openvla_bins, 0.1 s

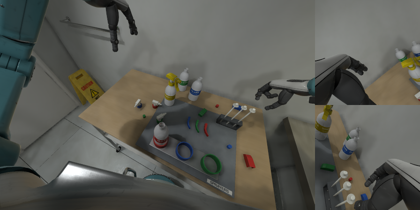R 441 -12 438, 0 62 78, -16 -77 61, 23, tips 15 21 125, 15 73 125, 6 43 75. L -109 -225 356, 5 55 84, -40 78 -48, 96, tips 15 12 123, 21 -106 124, 4 -106 125. Base. Camera 1397, 0 -62 -78

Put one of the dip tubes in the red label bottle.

128 129 130 128 128 128 57 128 130 128 129 126 128 128 128 128 128 128 128 128 128 128 255 128 128 128 128 128 128 128 128 128 128 128 128
